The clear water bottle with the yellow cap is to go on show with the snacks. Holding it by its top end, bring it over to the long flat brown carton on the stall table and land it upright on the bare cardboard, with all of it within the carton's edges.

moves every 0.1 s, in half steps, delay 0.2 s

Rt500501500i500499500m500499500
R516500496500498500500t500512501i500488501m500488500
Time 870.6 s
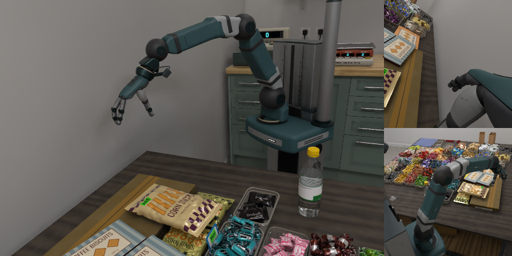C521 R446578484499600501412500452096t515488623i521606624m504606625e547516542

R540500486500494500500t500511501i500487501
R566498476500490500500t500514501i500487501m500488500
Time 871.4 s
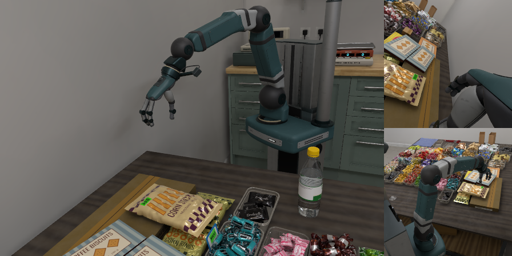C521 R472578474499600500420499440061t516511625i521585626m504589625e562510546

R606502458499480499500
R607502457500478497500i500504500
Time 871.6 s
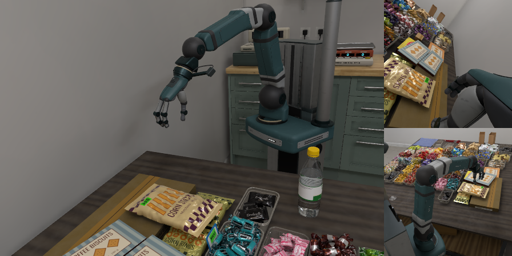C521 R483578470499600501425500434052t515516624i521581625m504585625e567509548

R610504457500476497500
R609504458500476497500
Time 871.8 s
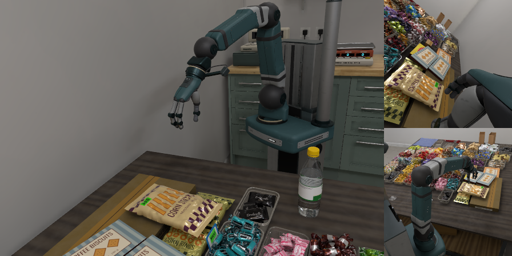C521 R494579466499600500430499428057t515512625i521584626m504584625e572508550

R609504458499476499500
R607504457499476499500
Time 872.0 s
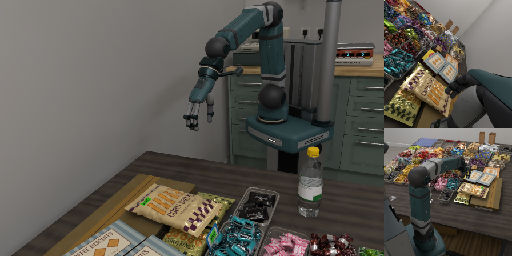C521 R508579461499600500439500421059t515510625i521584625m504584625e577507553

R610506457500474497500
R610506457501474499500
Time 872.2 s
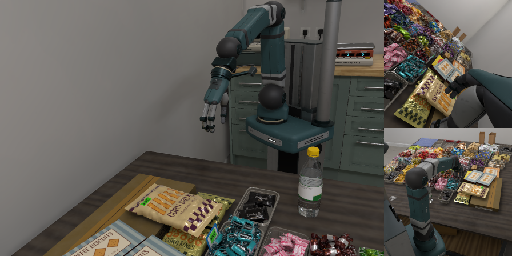C521 R519580457499600500446499416059t515510625i521584625m504584625e579507555

R610506457499474499500
R610506457499474499500
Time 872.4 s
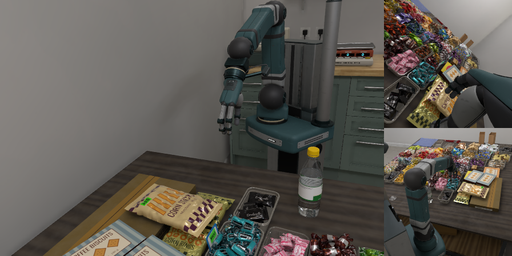C521 R527580453499600500453500412059t515510625i521584625m504584625e579507555

R611506458500474497500
R611508458501474499500
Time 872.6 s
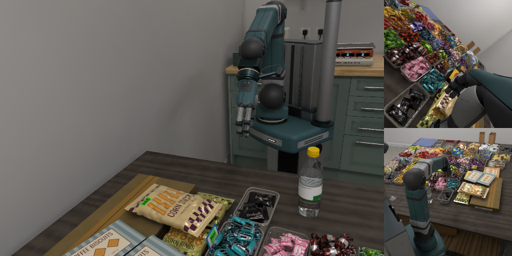C521 R541581448499600500464500407059t515510625i521584625m504584625e580507556

R611508458500474500500
R604508463499476499500
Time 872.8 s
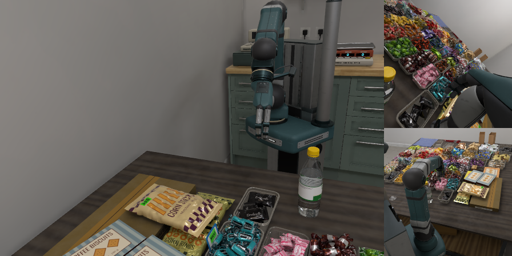C521 R549582445500600500470500404059t515510625i521584625m504584625e580507555

R593506466499480499500
R576504471499484499500
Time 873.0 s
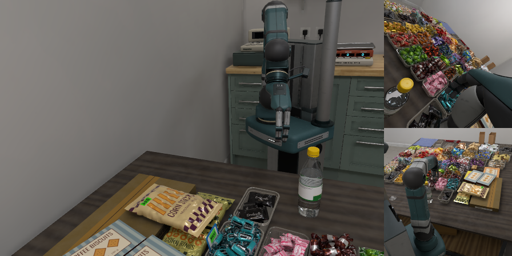C521 R560583441499600500480500402059t515510625i521584625m504584625e580507553

R558504478500488500500
R538502487500492500500
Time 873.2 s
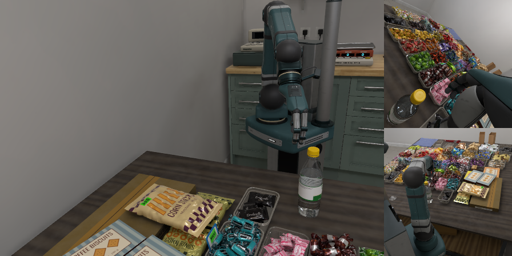C521 R570583436500600500488500401059t515510625i521584625m504584625e581507550

hold
hold
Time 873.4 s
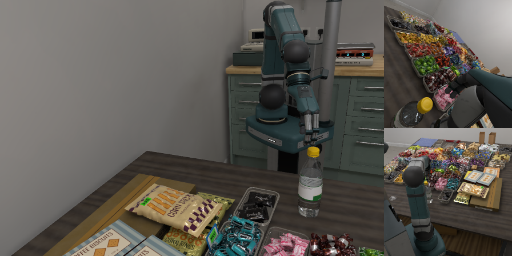C521 R574584435500600500492500400059t515510625i521584625m504584625e581507549

R503500500
hold
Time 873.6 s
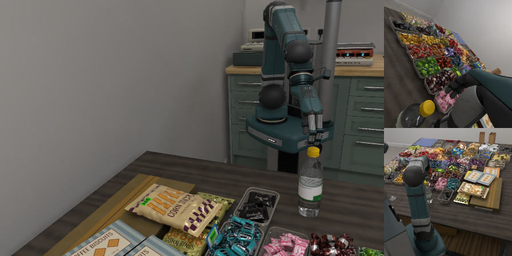C521 R575584435500600500492500400059t515510625i521584625m504584625e581507549

hold
R513516499500498500500t501505500i500495500m500495500
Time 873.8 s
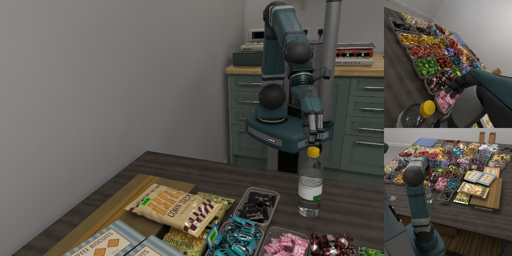C521 R575584435500600500492500400059t515510625i521584625m504584625e581507549

R524534498500496500500
R518544498500496500500i500495500m500495500
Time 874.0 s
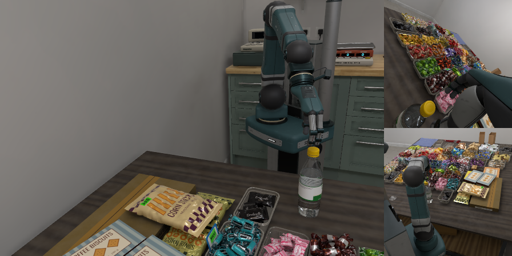C521 R576584435500600500492500400059t515510625i521584625m504584625e581507549

R508542500t500504500i500495500m500496500
R503532500t500507499i500495499m500497499
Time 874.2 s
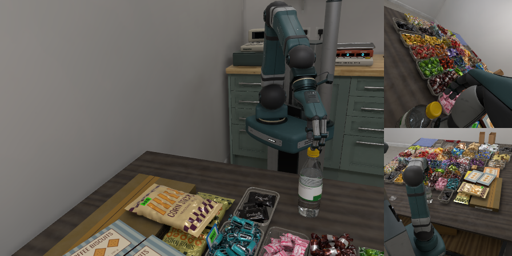C521 R578588434500600500494500400051t515514625i521580625m504580625e581508547

R501524501t500502500i500498500m500498500
Rt500510498i500493499m500496499
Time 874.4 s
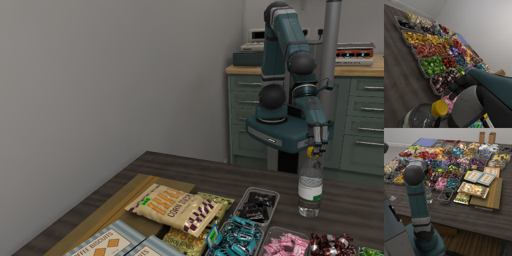C521 R579593434500600500494500400047t515516625i521578625m504578625e581508546

R500504500t500499500i500501500m500500501
R500500500
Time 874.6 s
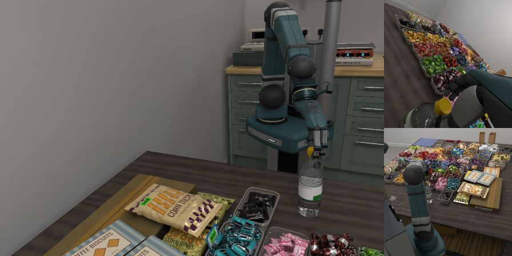C521 R579595434500600500494500400041t515519624i521575625m504576625e581508545

hold
Rt500504501i500496501m500494500
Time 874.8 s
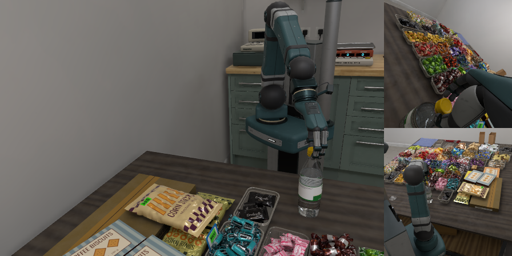C521 R579595434500600500494500400039t515521624i521574625m504576625e581508545

Rt500504500i500496500
Rt500505500i500496500m500494499
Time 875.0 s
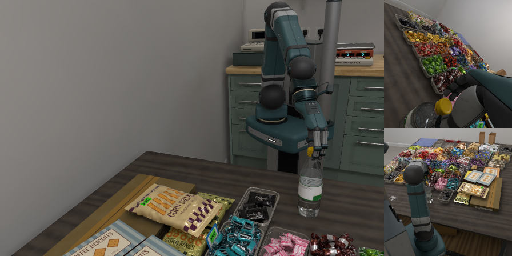C521 R579595434500600500494500400042t515519624i521576625m504575626e581508545

Rt500505500i500495500m500494500
Rm500495500
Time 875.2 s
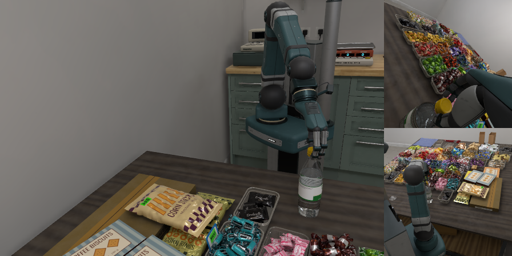C521 R579595434500600500494500400035t515522625i521572625m504571626e581508545

Rt500499500i500496500m500495500
Ri500495500m500494500
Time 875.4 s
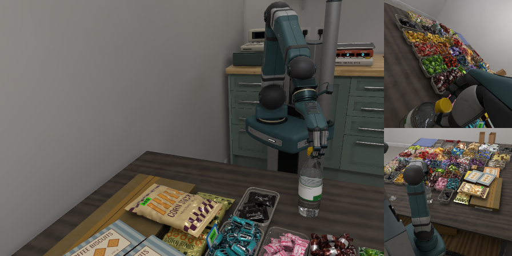C521 R579595434500600500494500400029t515525625i521569625m504567626e581508545

Ri500495500m500499500
Ri500495500
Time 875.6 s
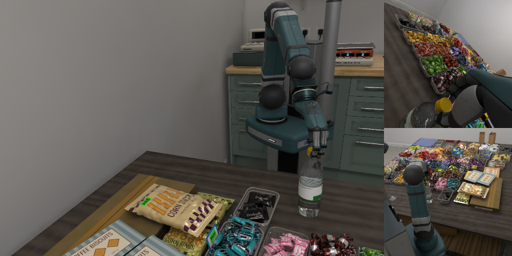C521 R579595434500600500494500400028t515523625i521568625m504566626e581508545

Ri500497500m500502499
Rt500512498i500495498m500495498
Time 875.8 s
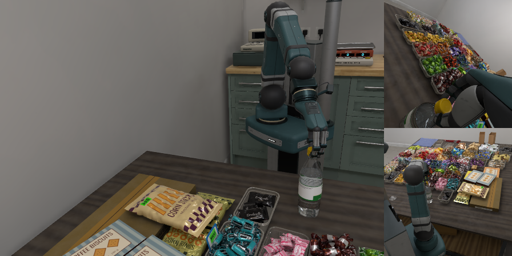C521 R579595434500600500494500400028t515522625i521565626m504564626e581508545

Rt501520496i500490497m500492498
Rt501514497i500493498m500494499
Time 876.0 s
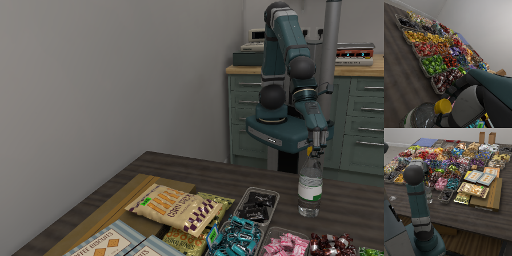C521 R579595434500600500494500400027t515523625i521564626m504565625e581508545

Rt501514496i499491497m500494498
Rt501517495i499489496m500493497
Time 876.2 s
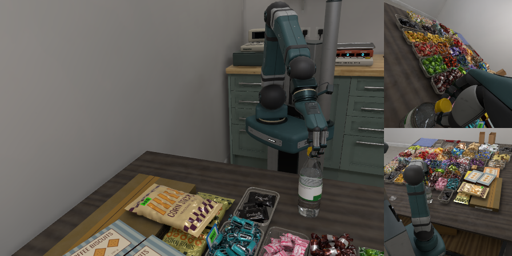C521 R579595434500600500494500400024t515525624i522564625m504563625e581508545

Rt501518495i499488496
hold
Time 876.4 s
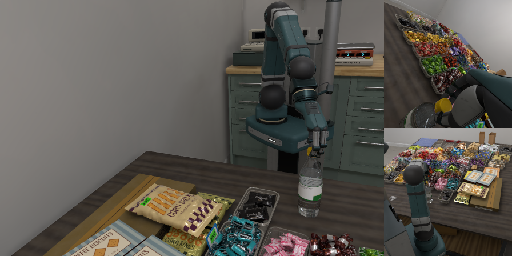C521 R579595434500600500494500400024t515525624i521564625m504563625e581508545

R500496500
R500482500
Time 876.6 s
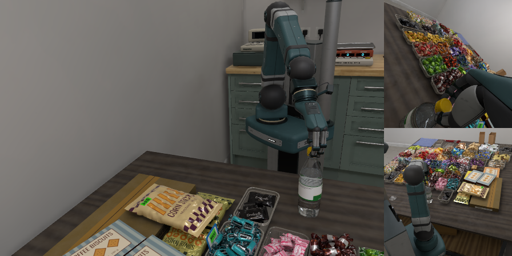C521 R579595434500600500494500400024t515525624i521564625m503563625e581508545

R499464501
R489440503500502500500t501521494i499488496m501493497
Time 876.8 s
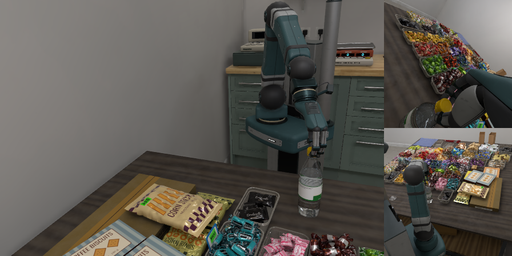C521 R579595434500600500494500400024t515525624i521564625m503563625e581508545

R476422507500506500500t502523493i499486495m501492497
R462420510500508500500t502526492i499484495m501491497
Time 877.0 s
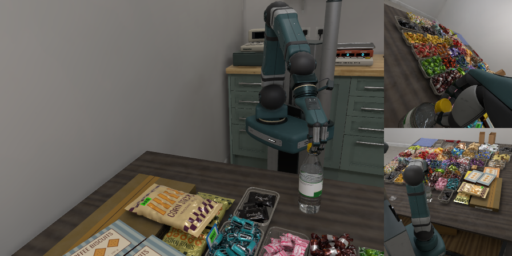C521 R578590435500600500494500400024t515525624i521564625m503563625e581508546

R449426514500512500500
R434442519500516500500t502525492
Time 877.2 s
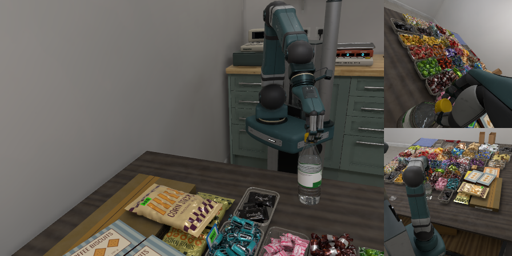C521 R574580436500600500491500400023t515525624i521564625m504563625e581507551

R421458523500518500500i499484494
R408470525500520500500
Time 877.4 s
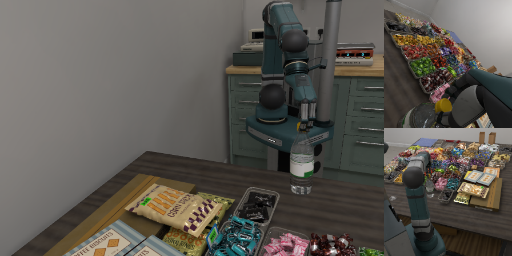C521 R570575437500600500487500401023t515525624i521563625m504563625e581507552

R398482529501524501500
R394492530501524501500
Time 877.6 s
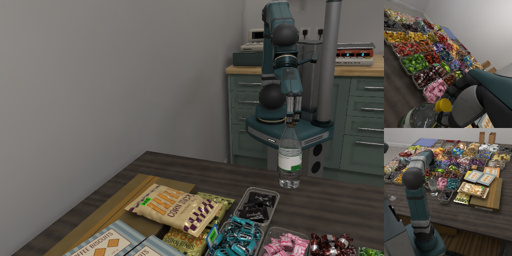C521 R559570440500600500477500403023t515525624i521563625m504563626e581507555

R394496530500524500500
R391498530500526500500
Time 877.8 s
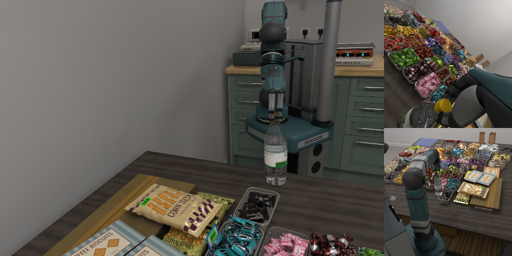C521 R548569443500600500469500405023t515525624i521563625m504563625e581507556

R391498530500524500500
R391498530500524503500
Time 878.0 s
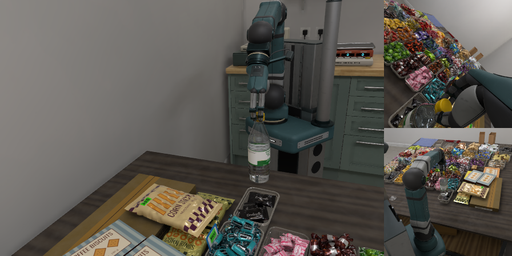C521 R540569446501600500462500408023t515525624i521563625m504563625e580507556

R391498533500524503500
R391500533501524501500
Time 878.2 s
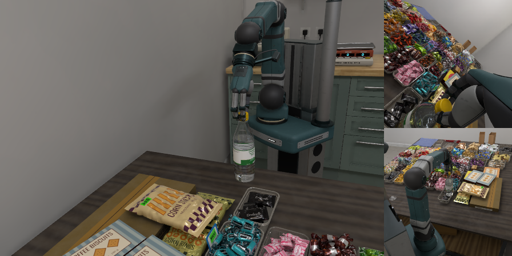C521 R529569449501600500454500411023t515525624i521563625m504563625e579507555

R391500533500524500500
R393498532500522500500m501490495
